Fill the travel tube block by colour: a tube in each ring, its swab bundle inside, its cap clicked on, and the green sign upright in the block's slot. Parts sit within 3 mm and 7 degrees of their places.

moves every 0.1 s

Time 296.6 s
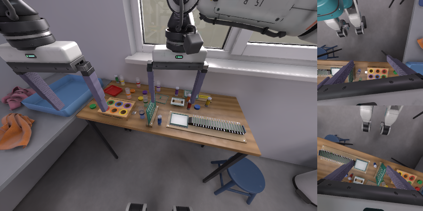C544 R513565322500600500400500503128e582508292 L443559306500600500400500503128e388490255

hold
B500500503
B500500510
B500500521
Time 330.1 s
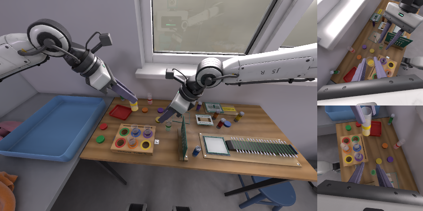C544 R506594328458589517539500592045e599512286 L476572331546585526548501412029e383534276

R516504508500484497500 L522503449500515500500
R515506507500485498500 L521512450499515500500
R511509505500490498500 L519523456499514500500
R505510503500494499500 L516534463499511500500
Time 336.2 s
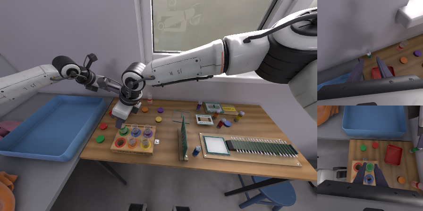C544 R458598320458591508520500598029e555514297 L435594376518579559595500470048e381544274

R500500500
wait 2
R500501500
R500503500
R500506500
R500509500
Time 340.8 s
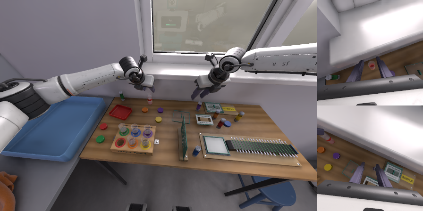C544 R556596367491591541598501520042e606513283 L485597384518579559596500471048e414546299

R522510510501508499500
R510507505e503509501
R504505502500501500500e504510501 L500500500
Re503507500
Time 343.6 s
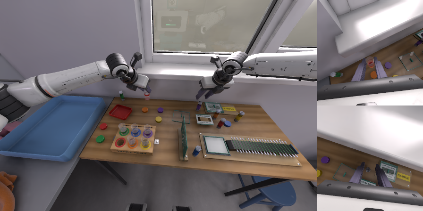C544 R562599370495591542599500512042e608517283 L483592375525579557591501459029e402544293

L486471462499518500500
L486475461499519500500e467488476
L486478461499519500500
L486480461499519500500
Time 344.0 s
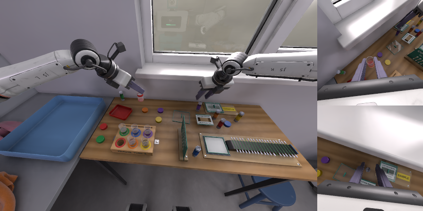C544 R562600370495591542599500512042e608517283 L477578356541579546574501433029e388539283

L486484461499519500500
L486486462499519500500
L486489462499519500500
L486492461499519500500
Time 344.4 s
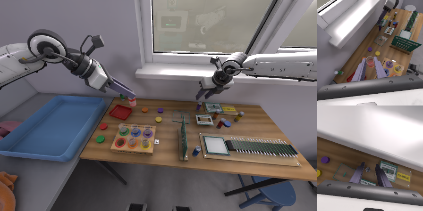C544 R562600370495591542599500512042e608517283 L471572339552579533553501415029e379539272

L486496461499519500500
L486499461499519500500
L486505461500518500500
L486513461500518500500
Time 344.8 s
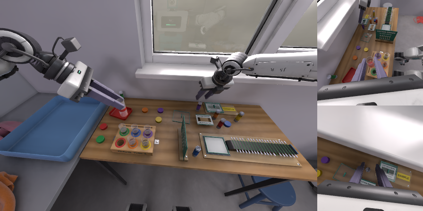C544 R562600370495591542599500512042e608517283 L465572322559579517527501404029e372540261

L487523464499518500500
L488534468499516500500
R500500500 L491542476499512500500
L494544485499507500500
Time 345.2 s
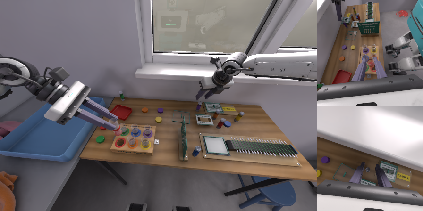C544 R562600370495591542599500512042e608517283 L460585308562579503504500400029e368542251

L497535493500503500500
L499524498
L500512500500500501500
L500505500
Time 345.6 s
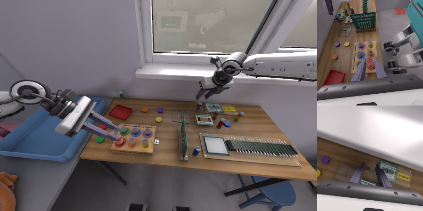C544 R562600370495591542599500512042e608517283 L459597306562579501501500400029e368544249

hold
hold
hold
L500501501
L499502501
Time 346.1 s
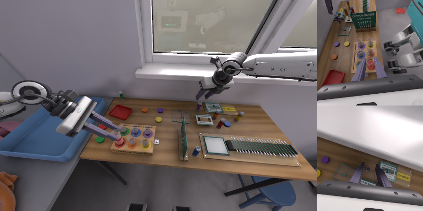C544 R562600370495591542599500512042e608517283 L459597306561579501502500400029e368544249

L499506500
L500509500
L500513500
L500515500
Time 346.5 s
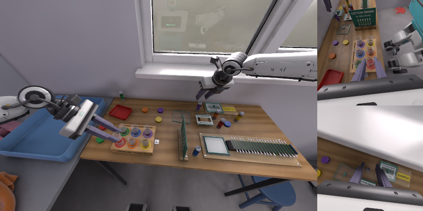C544 R562600370495591542599500512042e608517283 L459602306561579501502500400029e368545249

L500513500
L500509500
L500505500
hold
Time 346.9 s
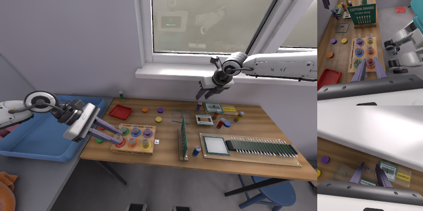C544 R562600370495591542599500512042e608517283 L459606306561579501502500400029e368546249

hold
hold
R499499496 L500499500500500500510
R497498492
R497499493
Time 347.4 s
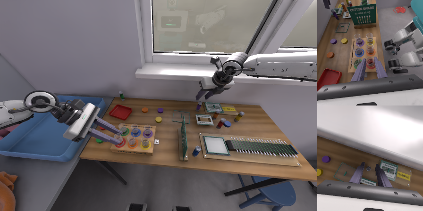C544 R561599368495591542599500512042e609517282 L459605306561579501502500400039e368546250

R499501496
R500502498
L500498499
L500490499
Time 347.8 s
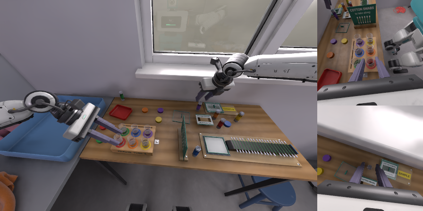C544 R561600367495591542599500512042e609516282 L459605306561579501502500400039e368546249

L499481501
L498478507500497500500
L497479515500493500500e500491503
L495483525500488501500e501493505
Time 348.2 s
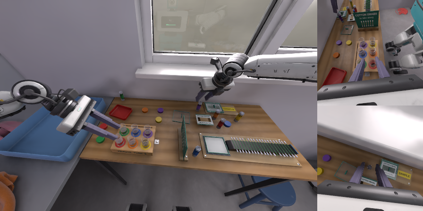C544 R561600367495591542599500512042e609516282 L458596309561579504507500400039e368543250

L492488533500484501500
L491493535500482501500
L491495536500482501500
L492496537500482501500
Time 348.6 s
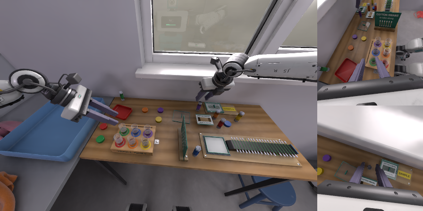C544 R561600367495591542599500512042e609516282 L455592322557580517529500404039e369543253

L492498537500482501500
L491499537500482501500
L491499536500482502500
L491500536500482502500
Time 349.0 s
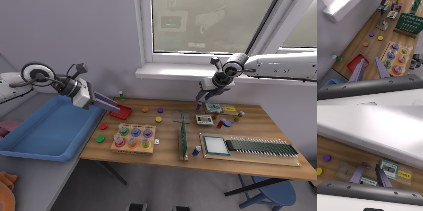C544 R561600367495591542599500512042e609516282 L450591341548581533557500418039e372544259

L491500536500481501503
L491501537500481501500
L491502537499482501500
L491502536499482501500e513498520
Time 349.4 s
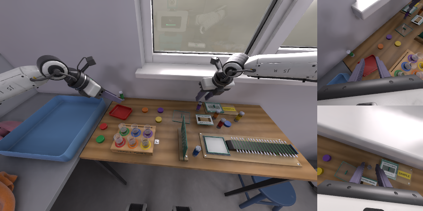C544 R561600367495591542599500512042e609516282 L447592355537582542575500434042e377544268

L491502536500482501500e514497520
L492503536500482501500
L492504536499482501500
L491504536499482501500
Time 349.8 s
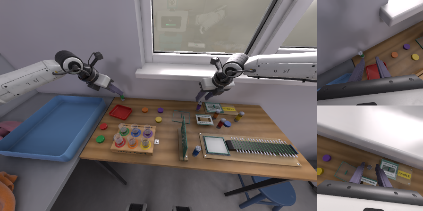C544 R561600367495591542599500512042e609516282 L442593373522584550592500460042e384544278

L491505536500482501500
L491507534500482501500
L492508531499484500500
L495509522500489500500
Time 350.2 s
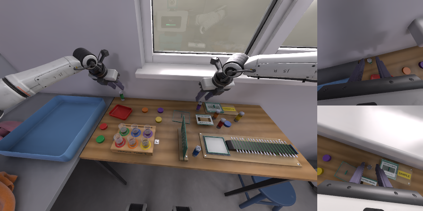C544 R561600367495591542599500512042e609516282 L438596388508585552599500485042e395544288

L497509511501494501500
L499507504
L500503502500499500500
L500501501
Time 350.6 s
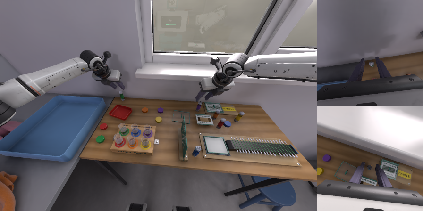C544 R561600367495591542599500512042e609516282 L437599391504585553600500491042e397545290

hold
hold
R499507500
R499514499
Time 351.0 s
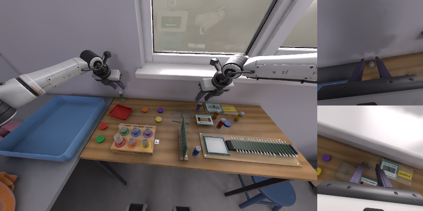C544 R561601367495591542599500512042e609517282 L437599391505585553600500491042e398545290

R500515499
R500512500500500500476
R500507500
R500503500
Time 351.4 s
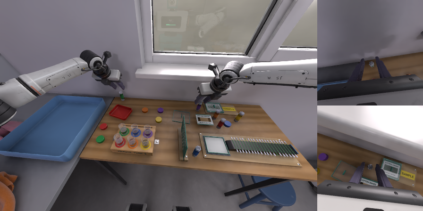C544 R561606367495591542599500512042e609519283 L437599391505585553600500491042e397545290

hold
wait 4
R500500500500500500496
hold
hold
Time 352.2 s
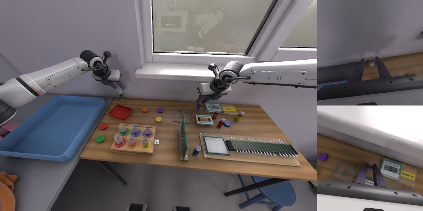C544 R561606367495591542599500512021e609519283 L437599391505585553600500491042e397545290

R499490500
R497478498
R489467493500497500500
R479462487500493500500
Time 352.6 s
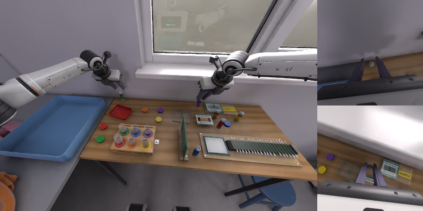C544 R557595365493590542599500515021e609516281 L437599391505585553600500491042e397545290

R470465481500490500500
R463472477500488500500e495483496
R458479474499487500500
R456483473499486500500
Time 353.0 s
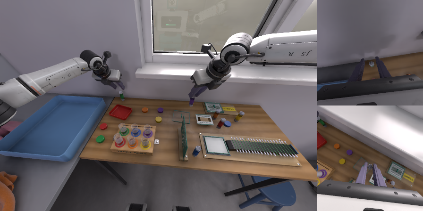C544 R541583354486591540594500533021e608508279 L437599391505585553600500491042e398545290

R456486473500485500500
R455489472500485500500
R454492472500485500500
R454494472499485500500e483491507
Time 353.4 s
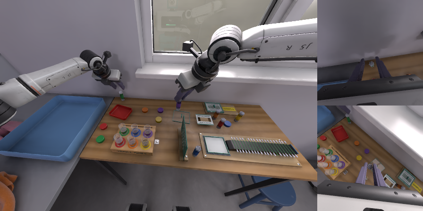C544 R521579341478591536584499554021e602505281 L437599391504585553600500491042e398545290

R454496472499486501500e481491507
R454497471500485501500
R455499471500485500500
R455501472500485500500
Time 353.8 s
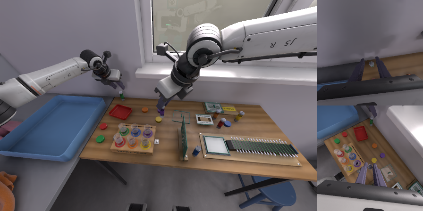C544 R501578328471591530570499571021e593502285 L437599391504585553600500491042e397545290

R457504474500486501500
R462507477499488501500
R476509485499492501500
R489509493500496500500
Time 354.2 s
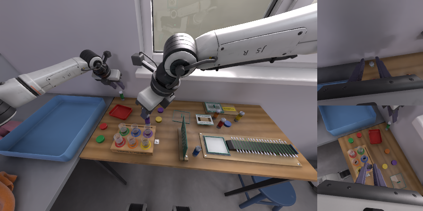C544 R488581319466591524558500581021e583503289 L437599391505585553600500491042e398545290

R496507497
hold
R500501500
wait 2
R500501500
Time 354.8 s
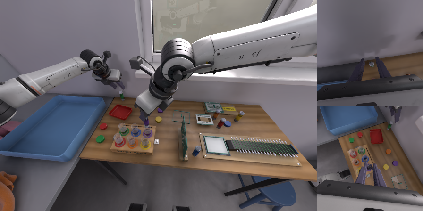C544 R487582319466591525558500582021e582503290 L437599391505585553600500491042e397545290

R500503500
R500507500
R500511500
R500517500e498503503
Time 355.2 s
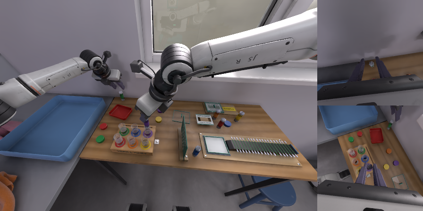C544 R487585319466591525558500582021e582504291 L437599391505585553600500491042e397545290

R499522500500500501500e496506504
R500526500
R500526500
R500519500
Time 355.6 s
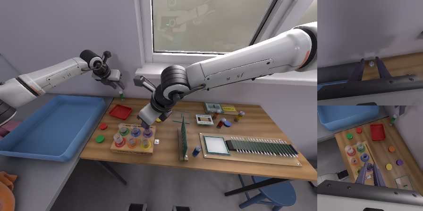C544 R487596319465591524558500582021e580508293 L437599391504585553600500491042e397545290

R500512500
R500506500
hold
hold
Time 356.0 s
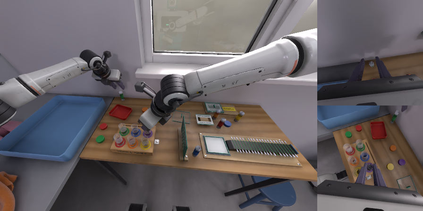C544 R487599319465591525558500582021e579510294 L437599391505585553600500491042e397545290

hold
R500499500500500500510
R500497500
R501489500
R503480501
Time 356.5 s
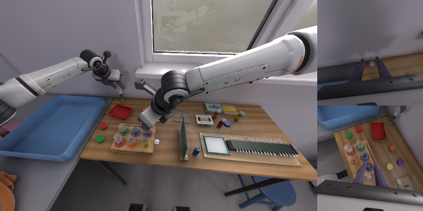C544 R487597319465591525558500582030e580509293 L437599391505585553600500491042e398545290

R512472502500498500500
R524468504500497499500
R536473505500495500500e538495482
R544483506500494500503e544503480
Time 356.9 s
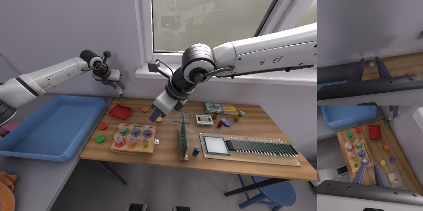C544 R500584321464590523553500585034e592506288 L437599391505585553600500491042e398545290

R549491508500494500500e545510479
R550496508499494500503e542514478
R550500507499493499500
R550503508500493499500
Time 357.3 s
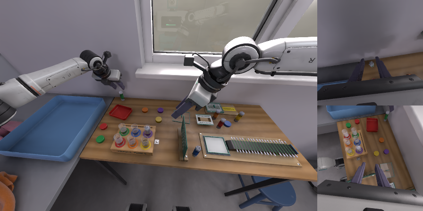C544 R521583325462591519544500590037e611512278 L437599391505585553600500491042e397545290

R550505508500494500500
R550507507500494500505
R549508508500493499500
R549509508500493499500e517512480
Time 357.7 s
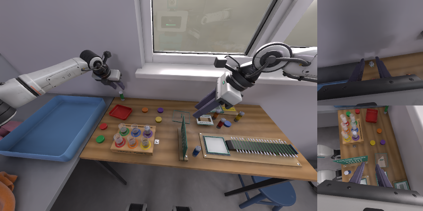C544 R543586328460590515535500594042e624520268 L437599391505585553600500491042e397545290

R549511508500494499500
R549512508500494499500
R548513507500494499500
R548514507500494499500
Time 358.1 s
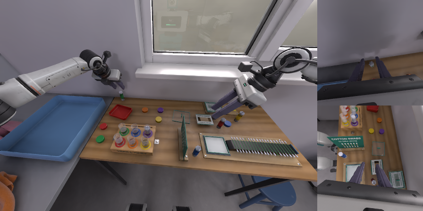C544 R565591332459591511527500596042e630526260 L437599391505585553600500491042e397545290

R545516507500494500500
R540517507500495500500
R527516504500496499500e501503499
R513512502
